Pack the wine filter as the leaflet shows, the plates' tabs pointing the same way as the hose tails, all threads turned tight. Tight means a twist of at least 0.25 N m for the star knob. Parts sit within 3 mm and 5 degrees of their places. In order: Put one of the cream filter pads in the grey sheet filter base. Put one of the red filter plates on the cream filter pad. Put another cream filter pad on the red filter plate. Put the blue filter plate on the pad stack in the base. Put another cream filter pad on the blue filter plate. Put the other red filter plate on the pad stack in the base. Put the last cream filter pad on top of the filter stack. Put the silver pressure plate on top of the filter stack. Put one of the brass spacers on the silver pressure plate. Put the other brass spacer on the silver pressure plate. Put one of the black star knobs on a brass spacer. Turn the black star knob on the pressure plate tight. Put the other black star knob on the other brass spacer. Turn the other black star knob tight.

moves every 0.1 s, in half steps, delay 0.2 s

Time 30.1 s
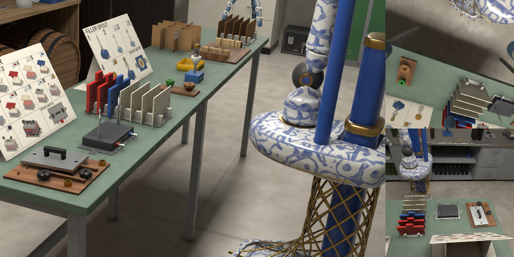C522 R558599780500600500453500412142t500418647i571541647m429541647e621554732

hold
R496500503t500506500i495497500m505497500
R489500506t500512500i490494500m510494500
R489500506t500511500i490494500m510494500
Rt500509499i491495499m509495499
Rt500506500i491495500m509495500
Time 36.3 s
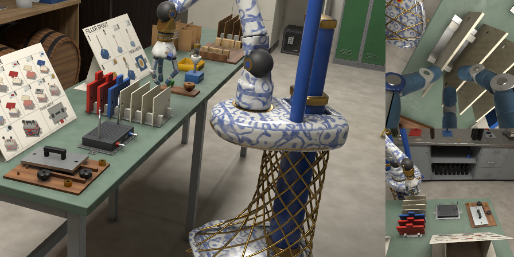C522 R484657745500600500405500531024t500480646i517510647m483510647e546560784

hold
R500500500
hold
hold
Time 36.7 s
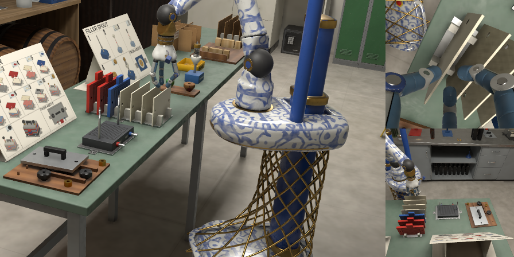C522 R484659745500600500406500533024t500480646i517510647m483510647e546561783

R500510500
R501522503
R501530503
R501532503
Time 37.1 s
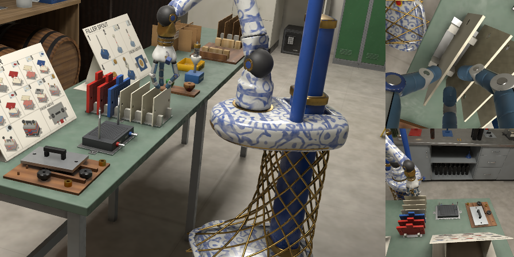C522 R484661745500600500406500533024t500480646i517510647m483510647e545561784

R502530501
R500524500
R500512500
hold
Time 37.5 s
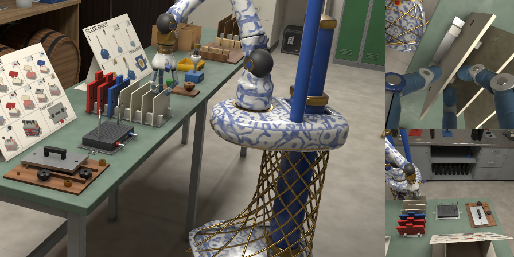C522 R484668745500600500406500533024t500480646i517510647m483510647e541563785

R500500500
hold
Rt500502501i497498500m503498500
Rt500504501i495497500m505497500
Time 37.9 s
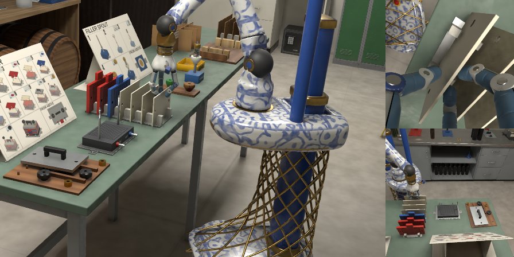C522 R484668745500600500406500533024t500480646i517510647m483510647e540563785

Rt500505500
Rt500506500i495497500m505497500
Rt500506500i495497500m505497500
Rt500506500i495497500m505497500
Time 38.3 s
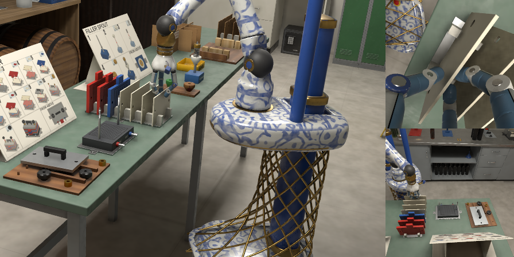C522 R484668745500600500406500533013t500485647i512507647m488507647e540563785

Rt500506499i494497499m506497499
Rt500501499i494496499m501499499
Rt500505497i494496496m505496496
Rt500511494i489492492m512492492
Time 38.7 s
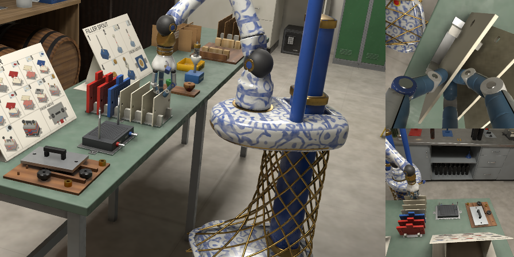C522 R484668745500600500406500533004t500489648i507506648m492506647e540563785

Rt500517491i484489488m518488488
Rt500517491i484489488m517488488
R500496500
R500486500i484488488
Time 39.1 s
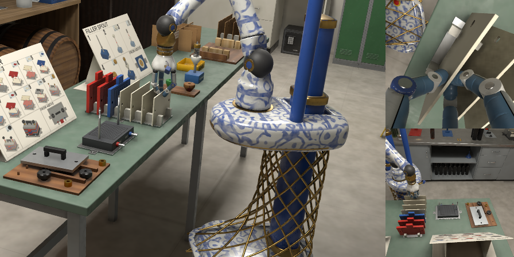C522 R484668745500600500406500533000t500490647i506504646m494504646e540563785

R499472502i485488488
R499456502
R500442500
R500422500
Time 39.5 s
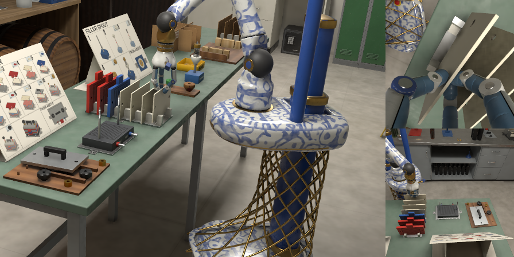C522 R484662745500600500406500533000t500490647i506504646m494504646e544561784

R499404502
R498396499i485488488m515488489
R497398493502502501500i483489487m517489487
R489418479506502513500
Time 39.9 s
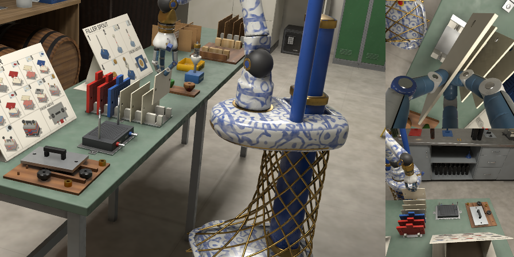C522 R484642745499600500406499533000t500490647i506504646m494504646e554557780

R483444462510500525500
R480474448512500531500m517489488
R477496446512500533500
R475504445512498533500
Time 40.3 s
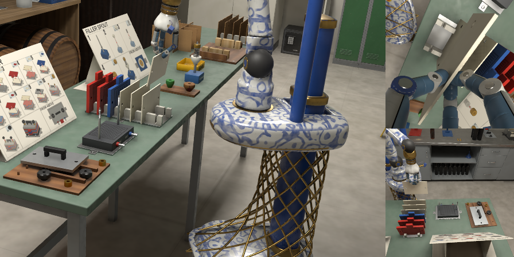C522 R480629738483598506407482533000t500490647i505504646m494504646e562555771

R476504443511498535500
R476506443511500535500
R475508445511500535500
R475512445513498536500
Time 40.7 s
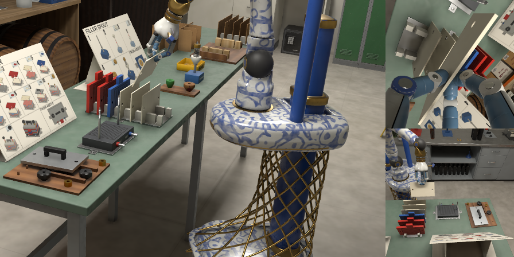C522 R474630726458590515416456530000t500490647i505504646m494504646e564554762

R475514445512498538500
R477520446510498537500e522512410
R477524446511498535500e528524393
R477526446513500536500e532538382
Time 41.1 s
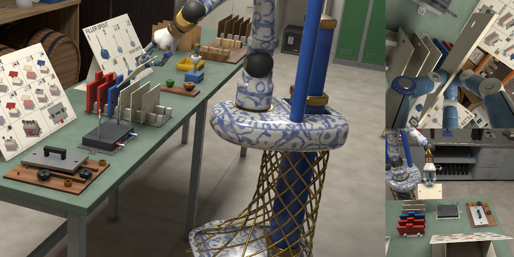C522 R468633714436573523431432525000t500490647i505504646m494504646e568556744

R474530447512500538500
R475534445512498538500
R475534445513498536500
R474532447511498535500
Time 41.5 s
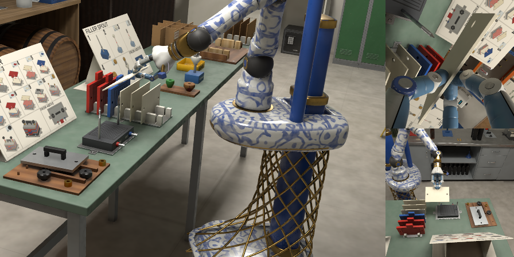C522 R462640702419551529452414517000t500490647i505504646m494504646e575568716

R474532447511498535500
R475534449511498535500
R478534456511498532500
R487532471506498520500
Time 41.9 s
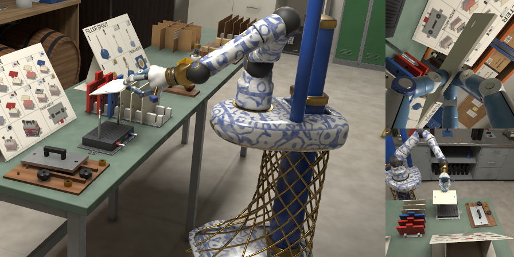C522 R456647690409526533476403508000t500490647i505504646m494504646e581592693

R494526487502498508500
R497514498501500503500
R500504500
hold
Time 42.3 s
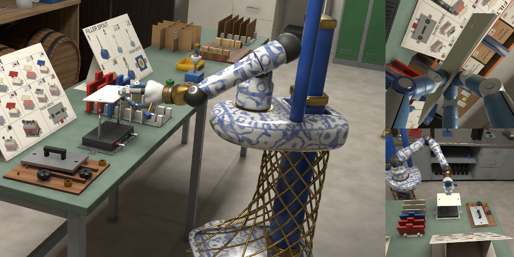C522 R454653686407516533485401505000t500490647i505504646m494504646e581604686

hold
hold
hold
R499504502
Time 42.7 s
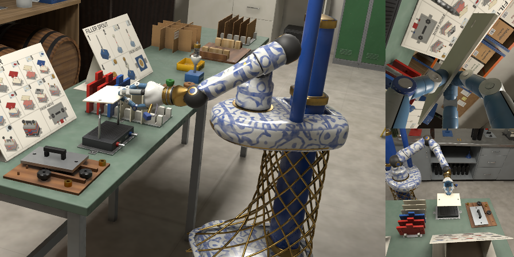C522 R454653686407516533485401505000t500490647i505504646m494504646e581604686

R497510501497498498500
R497514501496498495500
R498516503496500495500
R499518502498500496500
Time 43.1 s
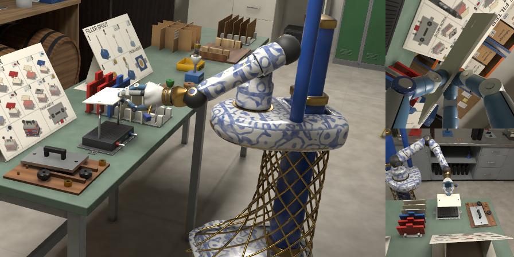C522 R454655686407518532483402507000t500490647i505504646m494504646e581604686

R500520500499500497500
R500522500
R500524500
R500524500
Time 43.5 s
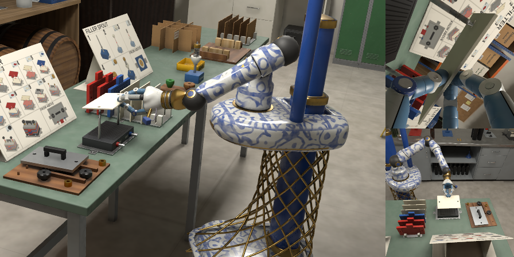C522 R454660686407520532481402508000t500490647i505504646m494504646e580606685

R499524502498500499500
R497514501
hold
hold
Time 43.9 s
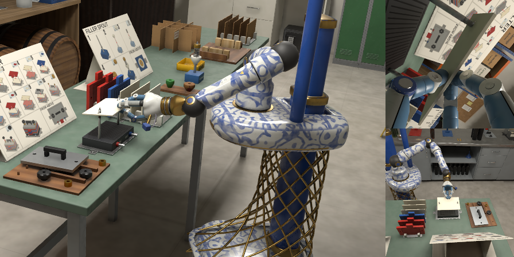C522 R454664686408521532481402509000t500490647i505504646m495504646e580610684

R499502502499500497500
R499504502
R499506502499500497500
R499512502
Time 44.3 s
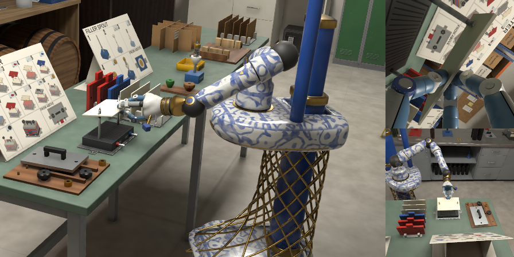C522 R454665686408522532480402509000t500490647i505504646m495504646e580609684

R499524502
R500536500
R500546500
R500552500
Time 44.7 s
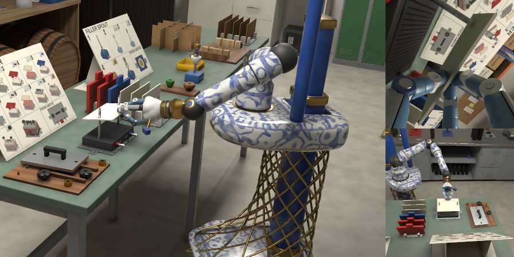C522 R454670686408523532479403509000t500490647i505504646m495504646e579613682

R500546500e486528492
R498534499e487520494
R499524502e493516496
R499516502e495514497
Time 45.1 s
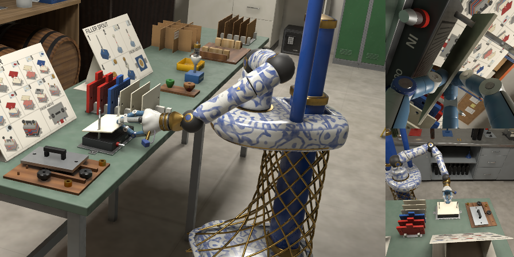C522 R454680686408522532479403509000t500490647i505504646m495504646e577620680

Re498506499
hold
hold
R500500500t500512493i487492491m513492491
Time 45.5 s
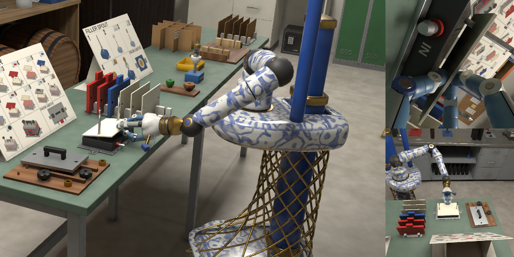C522 R454682686408523532479403509000t500490647i505504646m495504646e577621680

R501500498t500504498i495497497m505497497
R504500498t500499500i501500500m499500500
R508500498t500499500i501500500m499501500
R518498494t500499500i501501500m499501500
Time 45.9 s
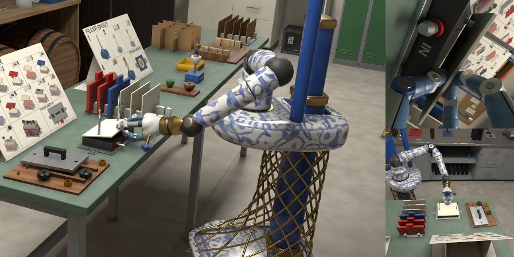C522 R454682686408523532479403509002t500488647i506505646m494505646e577621680

R526496492t500499499i501501499m498501499
R529490492500502500500t500495499i505503499m495502499
R529480494t500489499i511505500m490505500
R523458505t500490500i511505501m489505501
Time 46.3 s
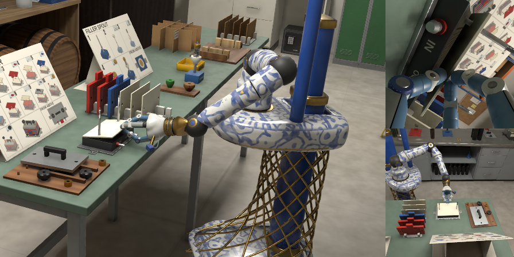C522 R459681684408523532479403509008t500486647i508506646m491506645e581619681

R517434515499500497500t500494500i508504501
R510420530498500492500
R502416546495502485500i502501500
R490432559491502476500
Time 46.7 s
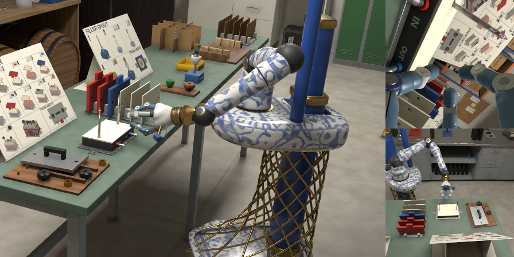C522 R463668688409526532476403510029t500476646i519512647m481511646e585606686

R479452565489500468500
R477462565489500465500m499500500
R474464566488500467500
R474464566488500467500
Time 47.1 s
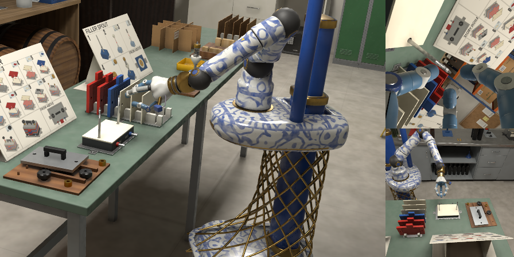C522 R460656701417548529455412517031t500476646i520512646m480511646e576579702

R474466566487502464500
R471468567489502465500
R469470570489500465500
R468478572489500465500
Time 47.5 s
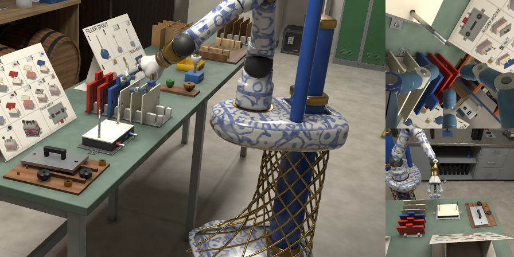C522 R454649716433570524434429524031t500476646i520512646m480511646e560562728

R466484575486500466500
R462492578486500466500
R460498581489500465500
R459502583489500465500
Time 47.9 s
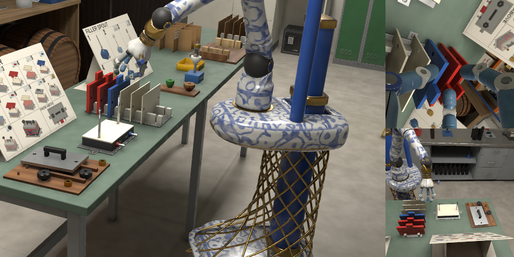C522 R447646732454587516418451530031t500476646i520512646m480511646e548560741

R458504584486500466500
R458504584486500466500
R459506583488500467500
R460510577489500468500
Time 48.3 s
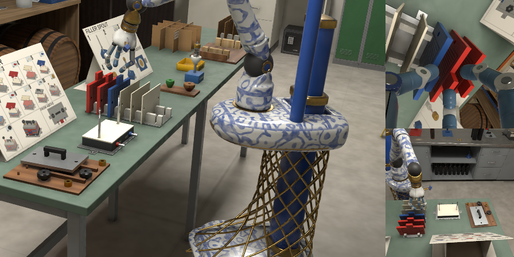C522 R438647750479598507408478533031t500476646i520512646m479511646e530567746

R466516568492500471500
R478524543494500482500
R491526518
R500516504
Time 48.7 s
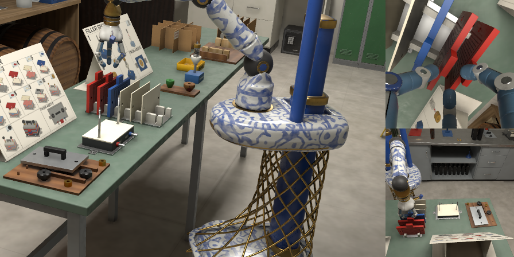C522 R432650763500600500406500534031t500476646i520512646m479511646e512579753

hold
R500500500500500500500
hold
hold
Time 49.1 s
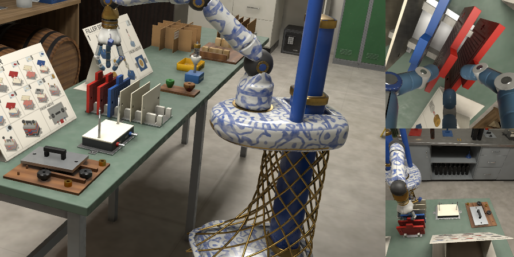C522 R431652764500600500406500534031t500476646i520512646m479511646e512580754

R501508498
R500516496
R500524496
R502528497
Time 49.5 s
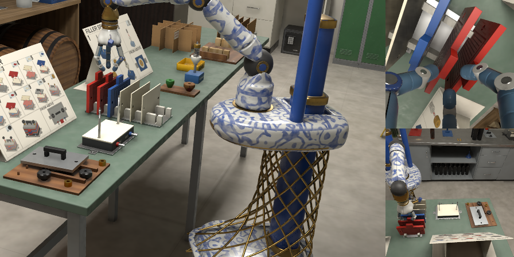C522 R432654763500600500406500534031t500476646i520512646m479511646e511580753

R501526498499498502500
R500520500
R500510500500500500500
R500502500
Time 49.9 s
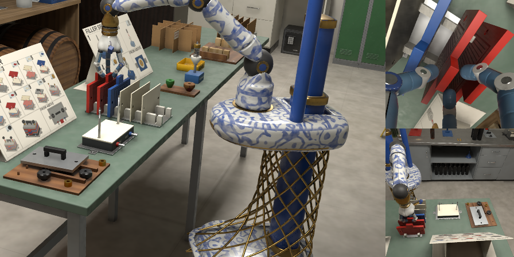C522 R432660763499600499406500533031t500476646i520512646m479511646e511581753

hold
hold
Rt500504500i496497500m504498500
hold
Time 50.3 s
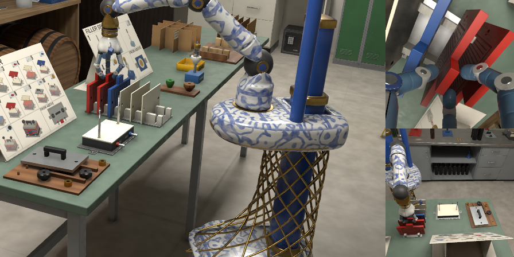C522 R432660763500600500406500533031t500476646i520512646m479511646e511581753

Rt500504500i496497500m504498500
Rt500504500i496498500m504498500
Rt500504500i496498500m504498500
Rt500504500i496498500m504498500
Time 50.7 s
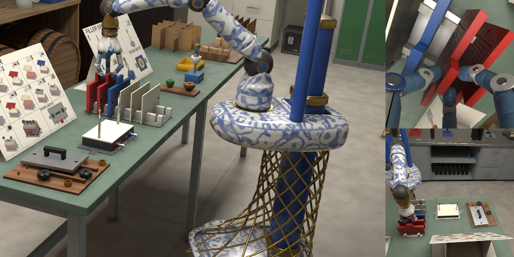C522 R432660763500600500406500533021t500481646i516509647m484509646e511581753

Rt500499500i495497500m504497500
Rt500499500i495497500m500499500
Ri495496500m499500500
Ri495496500
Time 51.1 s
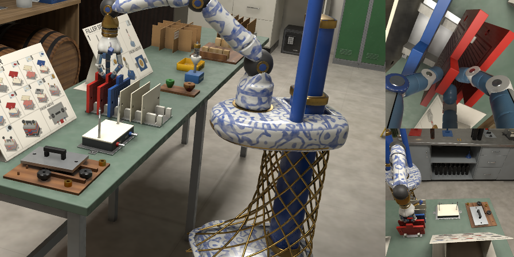C522 R432660763500600500406500533015t500481647i511507647m487508647e511581753

Ri494496499
Rt500506498i492494495m507496497
Rt500518491i479487483m522488486
Rt500528483i469480470m532482474
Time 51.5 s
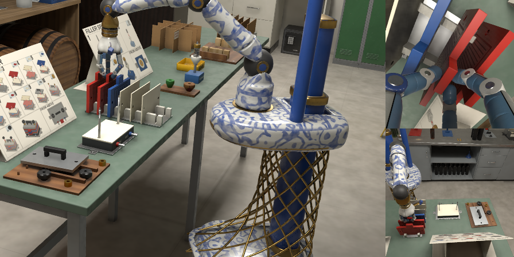C522 R432660763500600500406500533012t500481647i507506648m487507646e511581753

R500492500t500531480i469479468m530482472
R500478500i470479469
R500462500i469479468
R500448500
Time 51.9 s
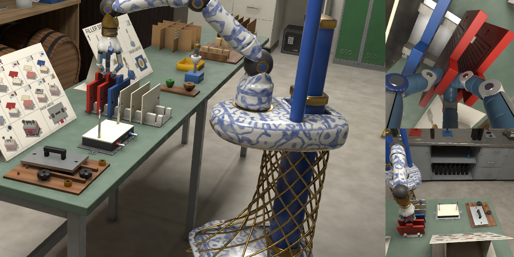C522 R432658763500600500406500533005t500483646i503505645m493505643e511581753

R500430500
R500412500
R500400500
R500394496501500503500
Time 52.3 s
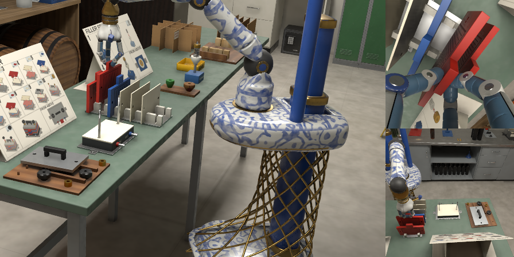C522 R432643763499600500406500533005t500484646i503505645m493505643e513579754

R508410479503502511500
R518442455508500521500
R526470438512500531500
R531490434512500533500i470479468
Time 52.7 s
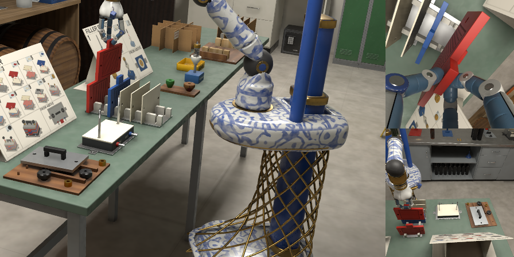C522 R433624758490599503406490533005t500484646i503505645m493505643e520573752

R530500436514500534500
R528504435514500534500
R530504432514498534500
R529502433512498533500
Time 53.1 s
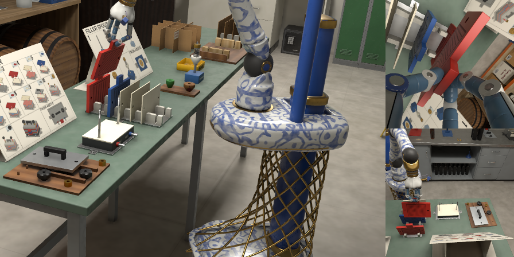C522 R439624744465593513413463531005t500484646i503505645m493505643e541561747

R529506433512498533500
R529512433512500533500
R527516432511500535500
R527520432513500536500
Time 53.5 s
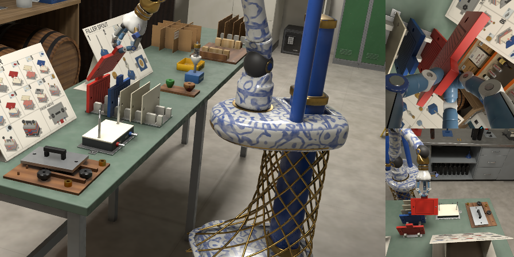C522 R445625730442579521426439526005t500484646i503505645m493505643e554557747

R529526433514500534500e522506457
R528532435512500533500
R525536436512500533500t500529482
R525540436513500536500
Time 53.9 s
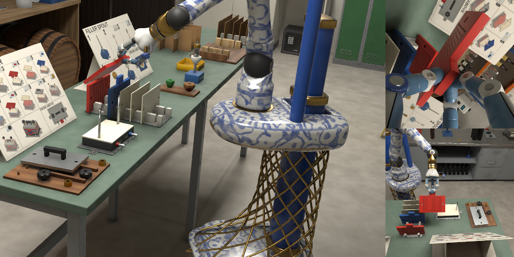C522 R450631715424559528445419519005t500484645i503505645m493505643e559558738

R525542436513498536500
R527542437513498536500
R527542437513500536500
R525542436513500536500
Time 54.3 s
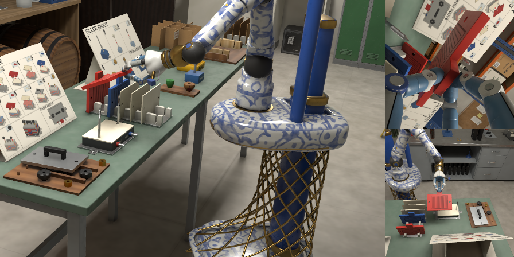C522 R456640701411533532468406510005t500484645i503505645m493505643e562567718

R523542439512500533500
R520542444511500532500
R516540458509500524500
R509536477506500513500
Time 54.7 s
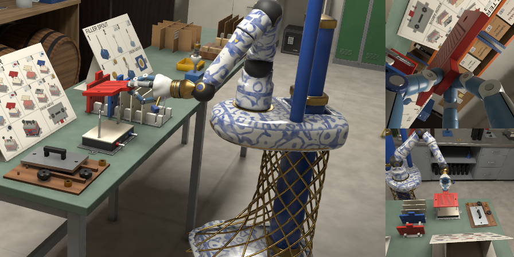C522 R461648687406507534493400501005t500484645i503505645m493505643e566585697

R503524495
R500508500501500503500
hold
hold
